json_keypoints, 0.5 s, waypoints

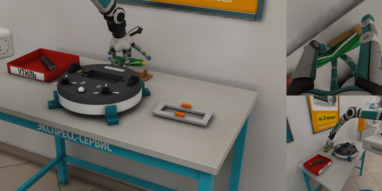R 810 121 910, 36 11 -93, -86 -34 -38, 37, tips 0 -26 146, 99 -32 140, 15 22 146, -16 22 146, -100 -33 140. Base. Camera -336 -1115 1561, 64 63 -44, 71 -71 1
{"arm": {"points": [766.0, 108.1, 1020.6, 833.9, 130.7, 920.2, 785.3, 111.2, 898.8], "thumb": [0.0, -26.3, 146.2], "index": [98.9, -32.0, 140.3], "middle": [14.7, 21.6, 146.0], "ring": [-15.5, 21.5, 146.2], "little": [-99.7, -32.6, 140.1]}, "base": [0.0, 0.0, 0.000]}

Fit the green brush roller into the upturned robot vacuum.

{"arm": {"points": [747.9, 104.3, 1105.8, 802.6, 128.9, 999.7, 779.6, 95.6, 988.5], "thumb": [0.0, -15.7, 141.5], "index": [90.0, -28.8, 144.7], "middle": [11.7, 13.6, 143.0], "ring": [-11.2, 12.8, 142.3], "little": [-99.9, -32.9, 140.3]}, "base": [-0.1, -0.1, 0.000]}
